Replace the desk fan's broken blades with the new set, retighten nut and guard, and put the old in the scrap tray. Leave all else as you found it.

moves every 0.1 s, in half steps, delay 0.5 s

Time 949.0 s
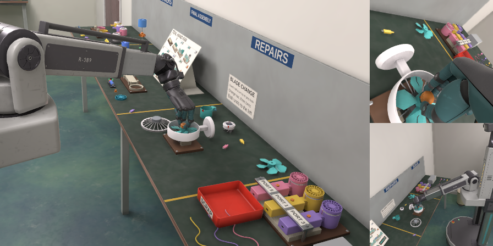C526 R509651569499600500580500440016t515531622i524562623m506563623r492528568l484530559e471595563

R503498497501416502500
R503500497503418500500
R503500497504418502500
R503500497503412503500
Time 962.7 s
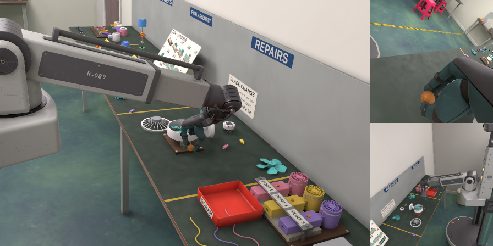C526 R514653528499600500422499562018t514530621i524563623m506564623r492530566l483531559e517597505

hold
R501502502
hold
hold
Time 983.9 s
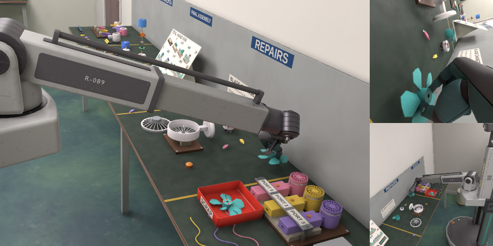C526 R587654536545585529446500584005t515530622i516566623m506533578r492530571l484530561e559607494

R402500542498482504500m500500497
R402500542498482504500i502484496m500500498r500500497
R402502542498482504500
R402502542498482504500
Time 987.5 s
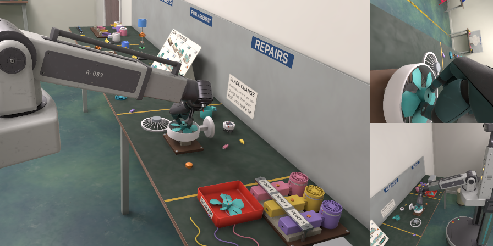C526 R509651569528585544415501553004t516530621i516565623m507532570r492529564l483531556e500599522

R502508499
R502506499
R501500502
hold
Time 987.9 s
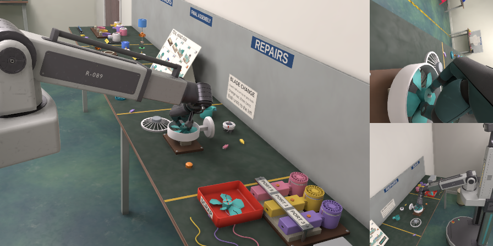C526 R509654569528585544415501553004t516530621i516565623m507532570r492529564l483531556e500601522

hold
hold
hold
hold
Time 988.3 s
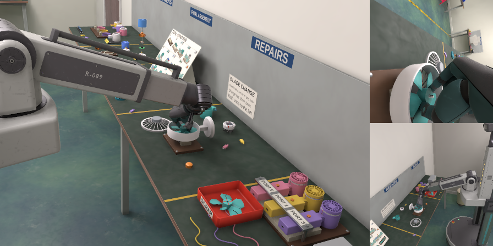C526 R508654569528585544415501553003t515530621i516565623m507532570r492529564l483531556e500602522

Rt502511497i501490498r500500499
Rt500502500i500498500r500500499l500500501
Rt500499500i500501500r499500500l500500499
Rr499500500l501500500
Rt500500499i500501500r500500499l501500500
Rt500499500r501500500
Rt500496500i500504500
Rt500494500i500507500m500500503r499501506l500500506
Ri500507500m499502511r499500506l499500505
Ri500504500m500502508l499501509
Rm500501505r499502507l500500505
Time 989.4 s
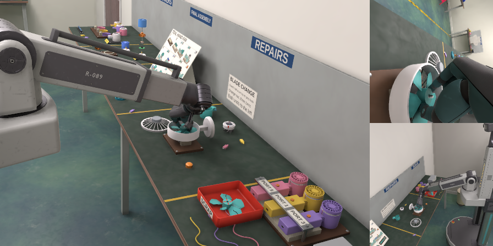C526 R508654569528585544415501553007t515528622i516567623m507532570r492529564l483531556e500602522

Ri499499500m500501506l500500506
R502494499t500500501r499502505l500500505
R502480499m499501505r500501503l500501505
R502464496m500501503l500501502
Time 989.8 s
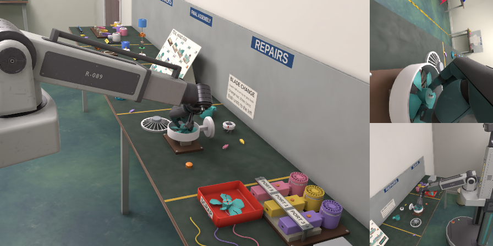C526 R508654569528585544415501553015t515523621i516573623m507532574r492529569l483531560e500602522

R504446489497500503500m500501502r500500501l500501502
R508442469491502508500m500501502l500501502
R513460436483508514500m500501502
R517478409476510518500m500501501
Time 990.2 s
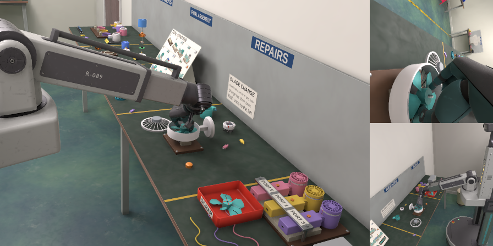C526 R508654569528585544415501553017t515522622i515573623m507534583r491531576l482531567e500602522

R518490398471512522500
R519500397468514525500
R521506398467514526500
R520518409470512523500
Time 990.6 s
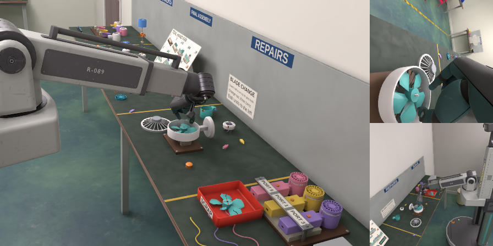C526 R509644566526587541415500553017t515522622i515573623m507535585r491531578l482532570e501592520

R513542436474510519500
R508560464480506514500
R504556486488504508500
R502538496
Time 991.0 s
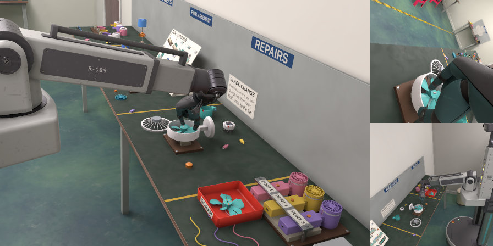C526 R512641544515597521421499561018t515522622i515573623m507536586r491531579l482532570e507587509

R500518500498500501500
hold
hold
hold
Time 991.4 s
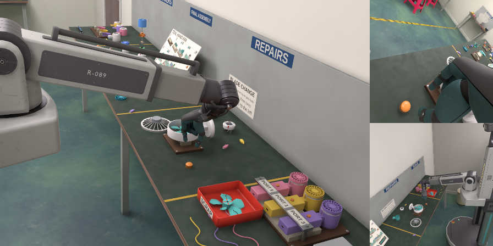C526 R514649529502600503425499567018t515522622i515573623m507536586r491531579l482532570e515593503

Rt500498500i501503500m499501503
Rt500490502i501513500m498510516
Rt500478501i503522498m498530531
Rt500473500i506525496m500551533
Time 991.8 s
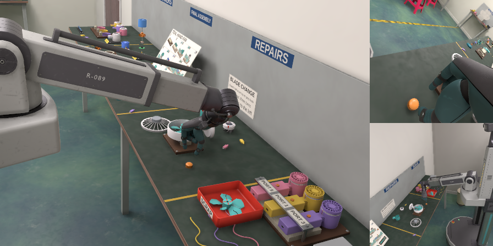C526 R514654528500600500426500567018t515522622i515573623m507536586r491531579l482532570e516597503

Rt501477498i505519496m503552521
Rm501542507
Ri503504499m501523500
hold
Rt500501500i502499500m500501499
R503510500t500505500i501496501m500495499
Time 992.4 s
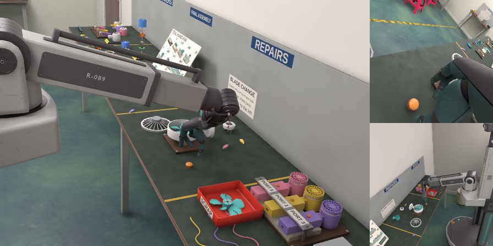C526 R514654528500600500426500567060t514503624i518593622m506562616r491531579l482532570e515597503

R503520500t500508500i500493502m500491500
R501526502t500510500i500491503m500490500
R500524500t500511500m500489500
R502522499t500511500i500493502m500489500
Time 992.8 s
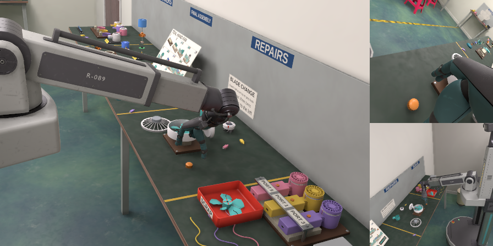C526 R514654528500600500426500567093t515490622i523603619m507604623r491531579l482532570e515597503

R503522500t499511500i500492501m500489500
R501522502t499510500i500490501m500489500
R501520502i500489500m500489500
R500518500t500506500i500489500m500489500
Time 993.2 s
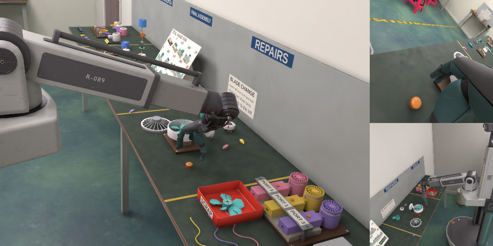C526 R514658528500600500426500567084t515497622i524597621m507596623r491531579l482532570e516601504

R500518500t500505500i500490500m500495500
R502516499t500506500i500495500m500495500
R503514500t500507500i500495500
R501512502t500499500i500499500m500499500
